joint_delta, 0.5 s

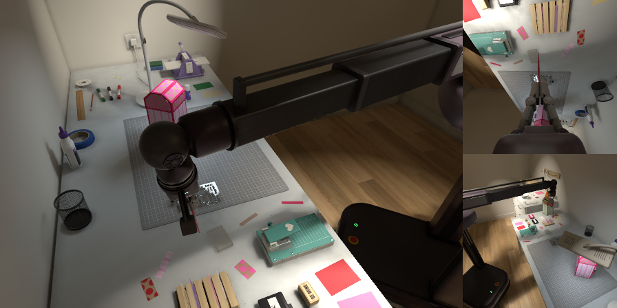R joints -55 257 250 -10 -102 102, 616 759 309, 2 -26 -96, 74 66 -17, 0. Torso joints 747. Camera 369 1099 777, 32 -70 -63, -91 -42 0

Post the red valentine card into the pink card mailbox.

R574489489491519504500
